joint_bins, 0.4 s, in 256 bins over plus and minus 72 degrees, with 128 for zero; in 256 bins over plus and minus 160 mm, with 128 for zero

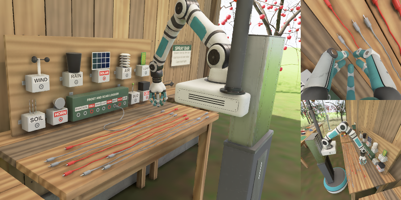R joints 22 48 99 159 -31 85, 561 -251 76, -1 -19 -98, 0 98 -19, 29, tips 0 -23 146, 21 -7 146, 13 18 146, -13 18 146, -22 -7 146. Torso joints 766. Base. Camera -370 1099 514, 58 -78 -25, -79 -60 6

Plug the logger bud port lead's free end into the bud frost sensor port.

130 131 125 128 128 126 47 128 128 128 128 128 128 128 128 128 128 128 128 128 128 128 128 128 128 128
